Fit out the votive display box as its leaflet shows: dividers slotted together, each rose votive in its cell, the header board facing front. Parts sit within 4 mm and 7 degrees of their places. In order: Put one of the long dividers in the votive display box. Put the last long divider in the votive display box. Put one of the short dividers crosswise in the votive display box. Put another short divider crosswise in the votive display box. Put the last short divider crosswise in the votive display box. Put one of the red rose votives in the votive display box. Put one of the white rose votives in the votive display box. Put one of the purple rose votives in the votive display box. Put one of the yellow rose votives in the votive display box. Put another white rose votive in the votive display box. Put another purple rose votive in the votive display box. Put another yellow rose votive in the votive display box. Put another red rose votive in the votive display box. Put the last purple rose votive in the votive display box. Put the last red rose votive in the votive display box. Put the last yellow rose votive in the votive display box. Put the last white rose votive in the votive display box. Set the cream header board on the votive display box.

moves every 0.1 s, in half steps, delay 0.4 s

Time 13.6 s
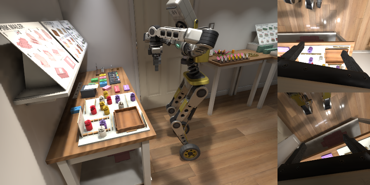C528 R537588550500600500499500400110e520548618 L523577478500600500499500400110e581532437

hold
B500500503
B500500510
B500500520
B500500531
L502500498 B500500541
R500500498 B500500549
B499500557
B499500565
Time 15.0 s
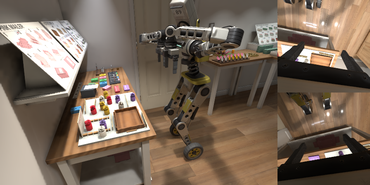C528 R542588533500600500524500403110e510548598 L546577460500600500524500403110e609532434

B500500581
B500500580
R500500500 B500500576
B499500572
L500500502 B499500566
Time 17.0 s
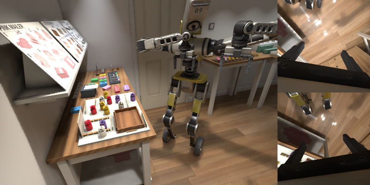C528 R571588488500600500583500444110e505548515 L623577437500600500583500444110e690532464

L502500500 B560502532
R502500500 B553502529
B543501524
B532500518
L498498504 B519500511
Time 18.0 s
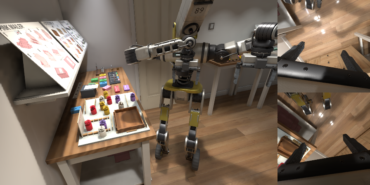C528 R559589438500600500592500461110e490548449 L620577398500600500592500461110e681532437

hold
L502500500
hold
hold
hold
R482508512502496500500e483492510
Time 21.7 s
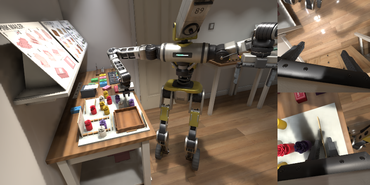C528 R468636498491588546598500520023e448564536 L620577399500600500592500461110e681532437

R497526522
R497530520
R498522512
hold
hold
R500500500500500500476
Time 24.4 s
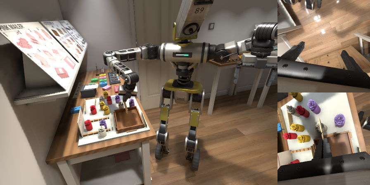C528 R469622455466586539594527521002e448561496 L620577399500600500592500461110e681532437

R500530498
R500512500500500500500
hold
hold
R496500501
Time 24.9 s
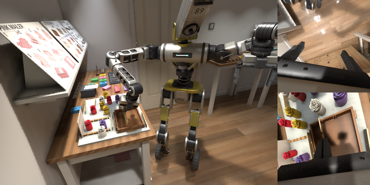C528 R469633442460584537592534521002e456559479 L620577399500600500592500461110e681532437

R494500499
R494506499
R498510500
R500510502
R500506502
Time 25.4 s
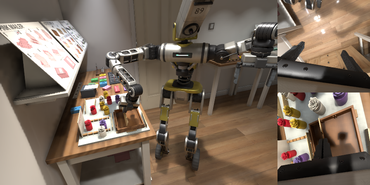C528 R468633442460584537592534521002e456559479 L620577399500600500592500461110e681532437

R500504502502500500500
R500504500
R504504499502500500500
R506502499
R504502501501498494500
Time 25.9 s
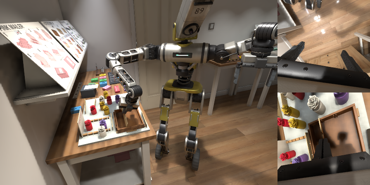C528 R468635443460584537592534521002e456560479 L620577399500600500592500461110e681532437

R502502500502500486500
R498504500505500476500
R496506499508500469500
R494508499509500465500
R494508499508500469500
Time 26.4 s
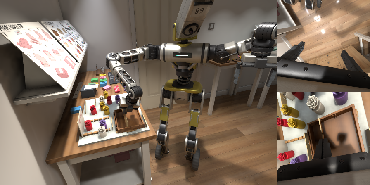C528 R469636443462584538592532522002e456561478 L620577399500600500592500461110e681532437

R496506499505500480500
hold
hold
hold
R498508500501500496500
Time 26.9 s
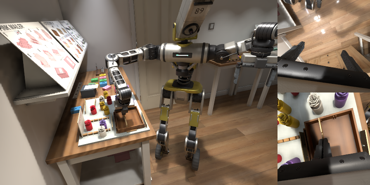C528 R467637442485589544597505523002e454563482 L620577399500600500592500461110e681532437

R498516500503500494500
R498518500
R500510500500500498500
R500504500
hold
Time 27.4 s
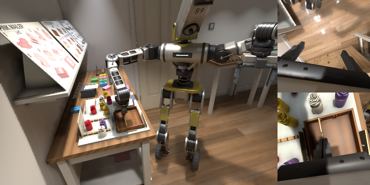C528 R467639442488589544597502523002e454564482 L620577399500600500592500461110e681532437

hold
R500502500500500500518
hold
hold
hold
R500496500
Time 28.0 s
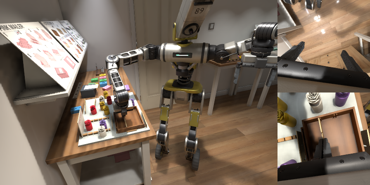C528 R467640442489588545597500523002e454565482 L620577399500600500592500461110e681532437

R500476500
R500450500
R496428501e490462517
R489418507498500502504e489454523
R467426520494498503500
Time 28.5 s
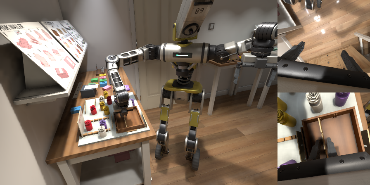C528 R467640442489588545597500523020e454565482 L620577399500600500592500461110e681532437

R445444535487496504500
R425474549483496506500
R412498555483494508500
R408514557483494508500
R408516557481494510500
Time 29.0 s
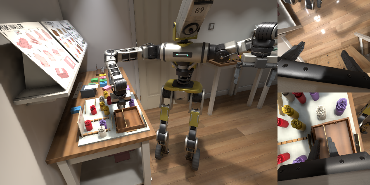C528 R464623444487589543597502524024e451556488 L620577399500600500592500461110e681532437

R408518557479494509500
R408518557481494510500
R408518557481494510500
R408516557481496510500
R408516557481496510500
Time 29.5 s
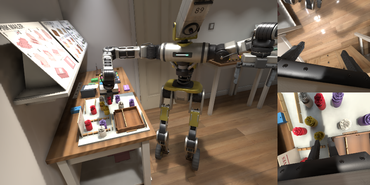C528 R441622458480594527595513528024e446557514 L620577399500600500592500461110e681532437

R408516557481494510500
R410516557480494512500
R410516557480494512500
R413520553481494510500e521512543
R421526548483496508500
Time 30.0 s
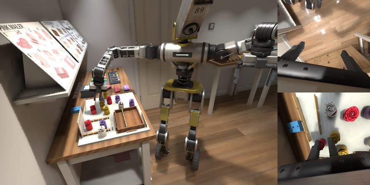C528 R417626474471595508592526528024e449560538 L620577399500600500592500461110e681532437

R448534532489498507500
R476538515
R494526503498500502500
hold
hold
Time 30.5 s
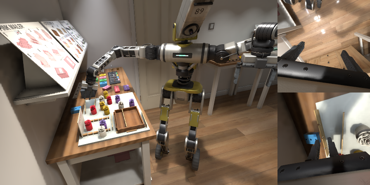C528 R394632488463592490588539528024e454563551 L620577399500600500592501461110e681532437

hold
R496514499500498500500
R492526499500496500500
R490530497
R490524497
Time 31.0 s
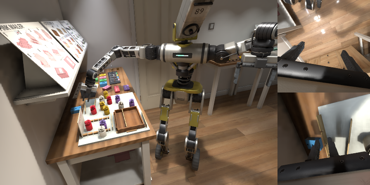C528 R391637490461591488587541527024e454562551 L620577399500600500592500461110e681532437

R494514497
hold
R500502500
R500500500500500500476
R500500500
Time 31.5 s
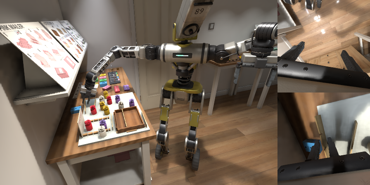C528 R389642490461591487587541528024e452562548 L620577399500600500592500461110e681532437

hold
hold
hold
hold
R500476500499500508500
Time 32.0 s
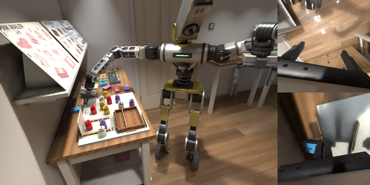C528 R388643489461591487587541528002e452562547 L620577399500600500592500461110e681532437

R502450500498500514500
R509430495496500518500
R519428490494500519500
R539434479496502516500
R560448469497502510500
